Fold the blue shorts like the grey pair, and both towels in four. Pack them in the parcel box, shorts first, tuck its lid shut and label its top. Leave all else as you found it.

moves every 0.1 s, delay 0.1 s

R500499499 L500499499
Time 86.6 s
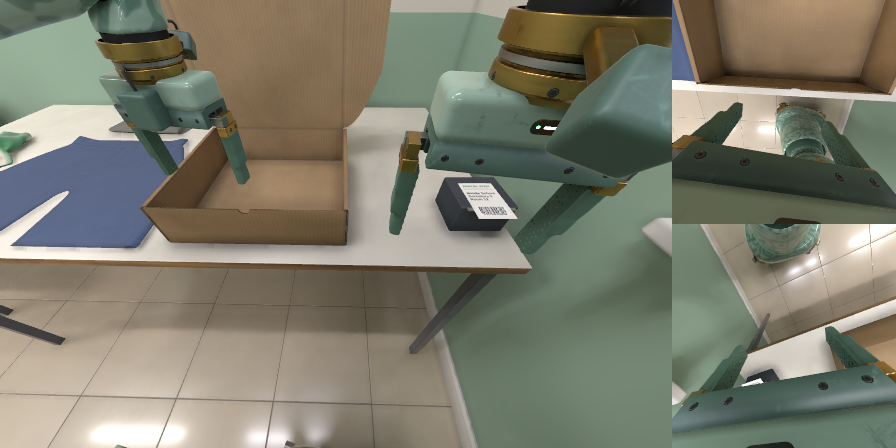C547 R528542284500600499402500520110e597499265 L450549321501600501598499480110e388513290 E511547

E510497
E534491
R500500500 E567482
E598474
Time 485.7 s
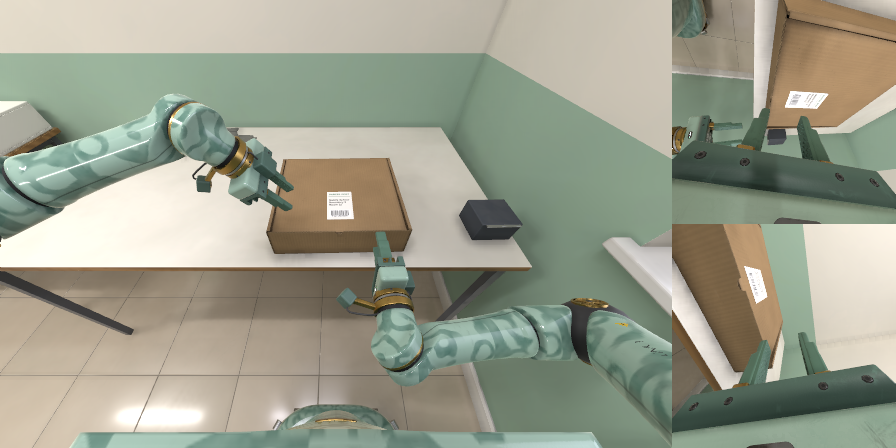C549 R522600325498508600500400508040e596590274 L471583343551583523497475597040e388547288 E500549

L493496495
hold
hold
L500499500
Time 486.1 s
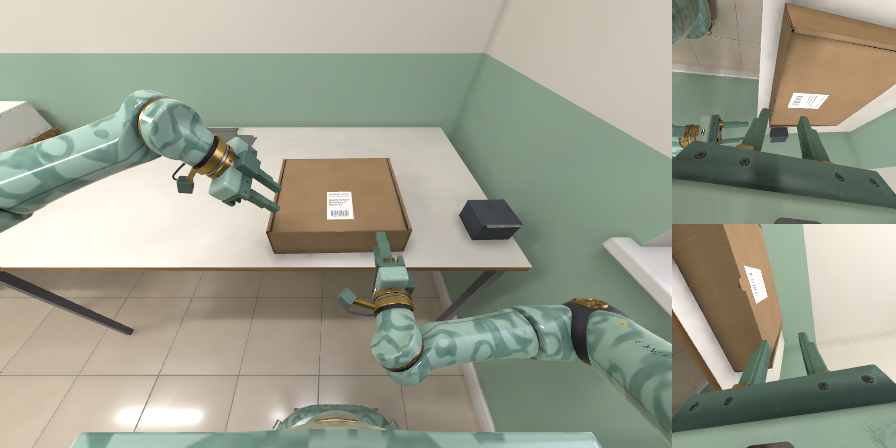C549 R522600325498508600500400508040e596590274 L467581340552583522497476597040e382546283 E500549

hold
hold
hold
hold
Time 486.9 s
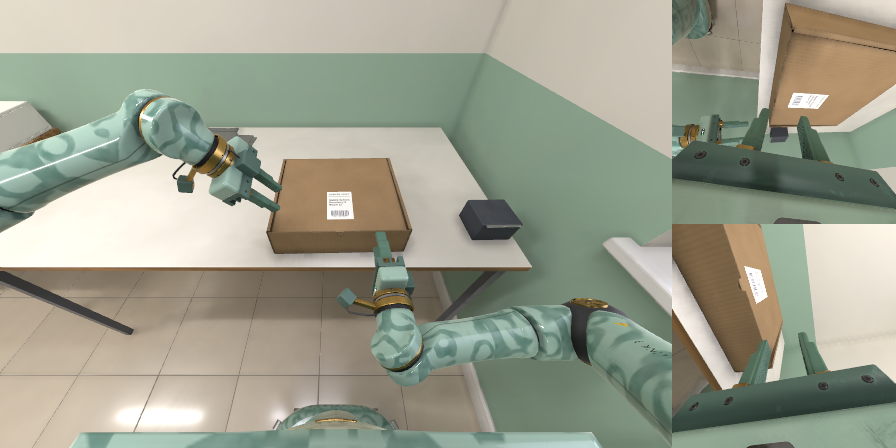C549 R522600325498508600500400508040e596590274 L467581340552583522497476597040e383546284 E500549

hold
hold
hold
hold
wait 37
done
